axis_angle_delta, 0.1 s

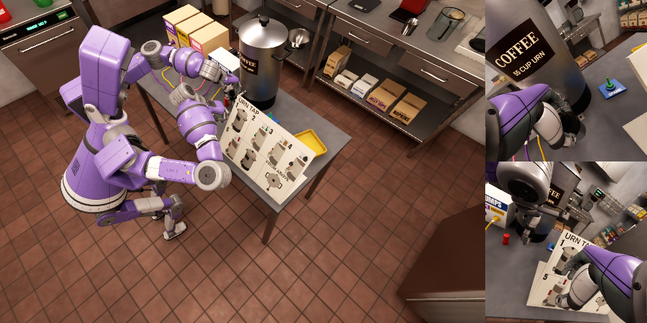R 430 -178 1077, 0 0 -100, 98 -21 0, 38, tips 15 20 124, 24 73 125, 7 73 125, -10 41 66. L 615 -34 997, 0 -1 -100, -99 -13 0, 36, tips 14 -20 124, 23 -71 125, 6 -71 125, -10 -41 58. Base. Camera 125 -767 1872, 30 40 -87, 80 -60 0

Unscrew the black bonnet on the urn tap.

right position: 0.0 0.0 0.0; rotation: 0.96 -0.18 0.20 0.1; gripper: 3.9; thumb: 0.0 0.0 0.0; index: 0.0 0.0 0.0; ring: 0.0 0.0 0.0
left position: 0.1 -0.1 0.1; rotation: 0.01 -0.01 1.00 27.0; gripper: 2.1; thumb: 0.2 -1.4 -0.2; index: -0.1 0.8 -0.1; middle: 0.0 0.8 -0.2; ring: 0.0 0.0 0.0
base: 0.0 0.0 0.0
